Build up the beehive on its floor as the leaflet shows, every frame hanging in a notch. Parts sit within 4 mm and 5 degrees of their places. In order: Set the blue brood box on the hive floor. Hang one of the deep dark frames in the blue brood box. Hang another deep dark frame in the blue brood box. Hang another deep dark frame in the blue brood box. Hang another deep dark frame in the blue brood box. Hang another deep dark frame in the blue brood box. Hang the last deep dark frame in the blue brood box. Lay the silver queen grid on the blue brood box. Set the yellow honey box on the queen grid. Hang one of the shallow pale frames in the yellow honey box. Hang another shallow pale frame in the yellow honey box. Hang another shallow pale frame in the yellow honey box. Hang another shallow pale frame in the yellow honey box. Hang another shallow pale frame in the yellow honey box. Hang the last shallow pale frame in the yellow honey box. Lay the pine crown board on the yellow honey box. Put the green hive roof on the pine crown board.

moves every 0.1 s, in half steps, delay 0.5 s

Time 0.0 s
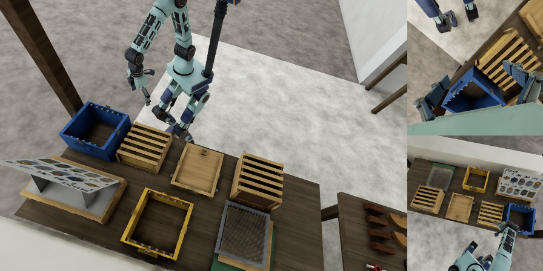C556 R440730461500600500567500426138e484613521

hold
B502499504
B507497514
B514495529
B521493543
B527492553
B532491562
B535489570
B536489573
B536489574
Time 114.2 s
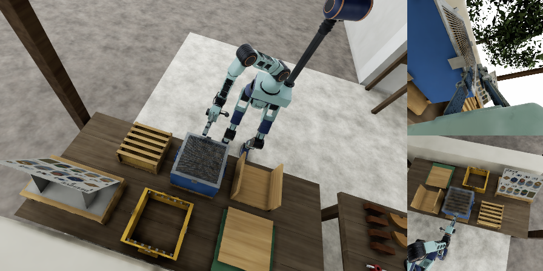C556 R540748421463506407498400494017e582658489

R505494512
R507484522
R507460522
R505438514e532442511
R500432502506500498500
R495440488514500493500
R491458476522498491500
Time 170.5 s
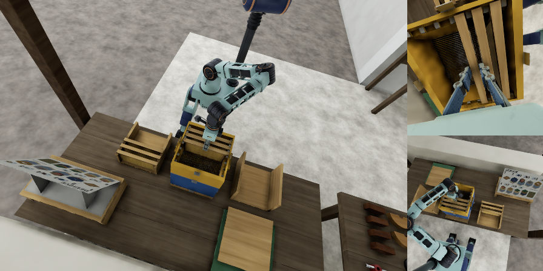C556 R538725385500600500528500596025e599652448

R393508527
R395512529
R397518528
R401530526e440510465
R405542524
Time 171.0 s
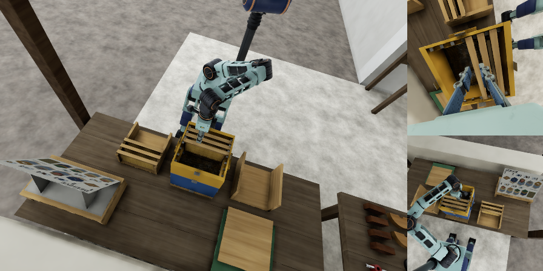C556 R525712388500600500528500596025e591646446

R413558524
R419568521
R425578519
R429580519
R431580519
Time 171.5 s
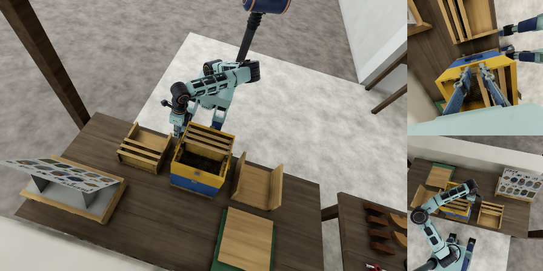C556 R496716395500600500528500596025e574645437

R433580519
R431580517e439546475
R431580517e437550477
R433578519e435548483
R439570517e439542489
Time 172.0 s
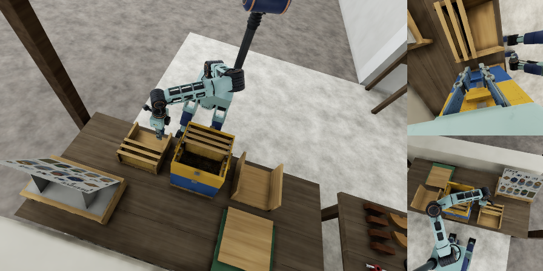C556 R474735401500600500528500596025e557652428

R452552512e454534492
R468536509
R486518505
hold
hold
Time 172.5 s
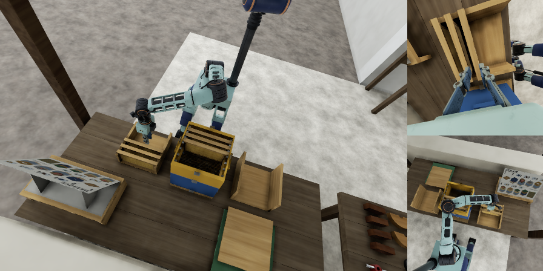C556 R455757406500600500528499596025e539664421

hold
hold
R500514500500500500508
R498528498
R498538498
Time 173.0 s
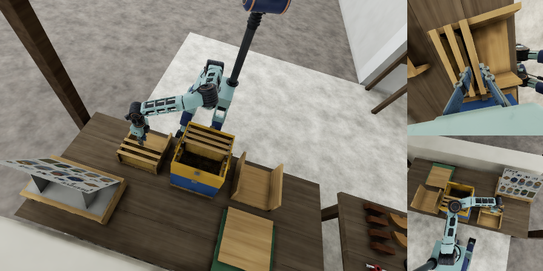C556 R448766408500600500528500596025e531670420

R500538500
R500536500
R500528500
R500516498
hold
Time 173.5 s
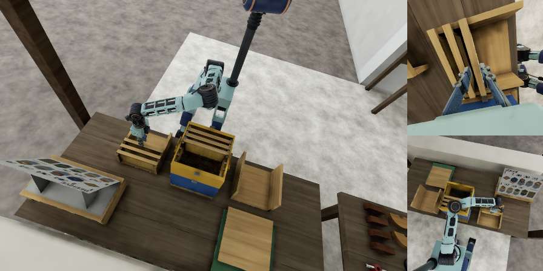C556 R448769408500600500528500596032e531671420

hold
hold
R500500500500500500467
hold
hold
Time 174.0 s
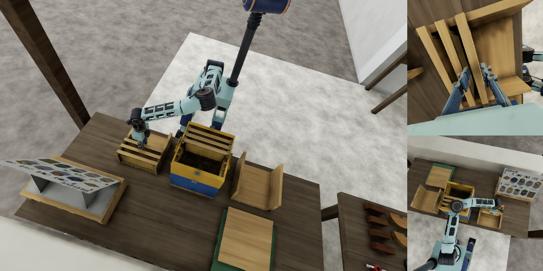C556 R448777408500600500528500596033e529675419

hold
hold
hold
R500490500
R500474500
R500450500
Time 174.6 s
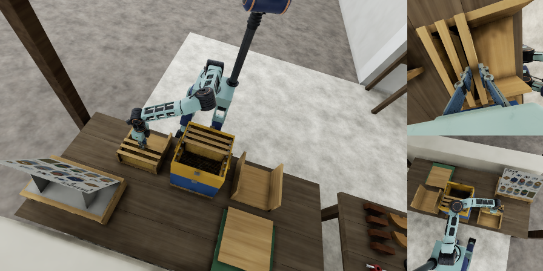C556 R448777408500600500528500596021e529675419

R500426500
R502408500
R504398498e515456515
R508394496e519456515
R516396493e521456517
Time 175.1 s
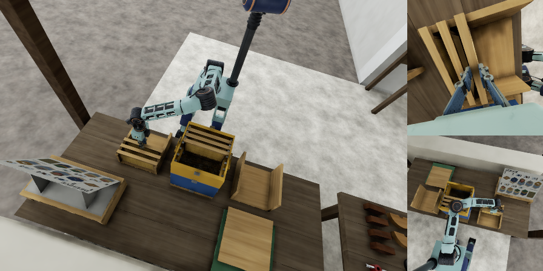C556 R447775408500600500528500596021e530674419

R522396493e523454519
R528398491
R530400489
R532402489
R534402489
